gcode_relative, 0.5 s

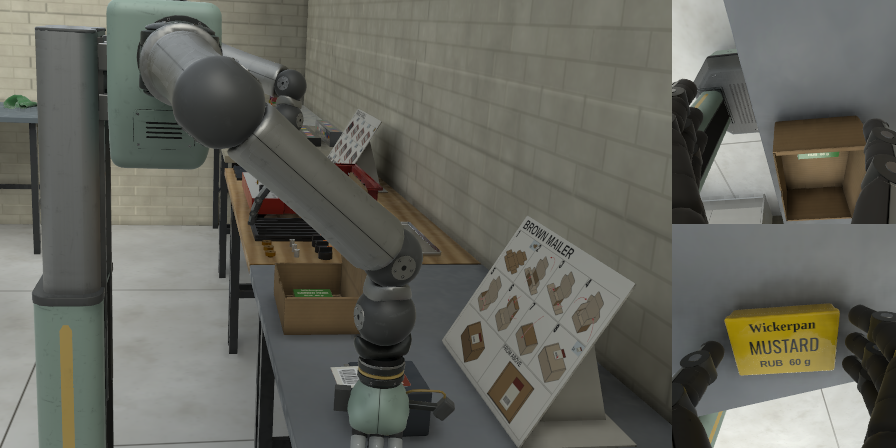R 334 -542 828, 0 0 -100, -22 -98 0, 99, tips 0 -59 145, 23 58 147, 0 58 147, -23 58 147. L 305 390 953, 0 -9 -100, 98 -18 1, 126, tips 0 76 145, 23 -74 147, 0 -74 147, -23 -74 147. Base. Camera 99 -1480 1415, 17 96 -24, 99 -16 5

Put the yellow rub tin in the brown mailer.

T1 G91 G1 X0.4 Y-0.3 Z-4.1 A0.0 B0.0 C0.0 S91.2
T1 M100 (thumb) 0.0 6.4 0.1
T1 M100 (index) 0.0 -5.0 0.1
T1 M100 (middle) 0.0 -5.0 0.1
T1 M100 (ring) 0.0 -5.3 0.0
T2 G91 G1 X-0.3 Y0.0 Z0.1 A0.0 B0.0 C0.0 S126.0
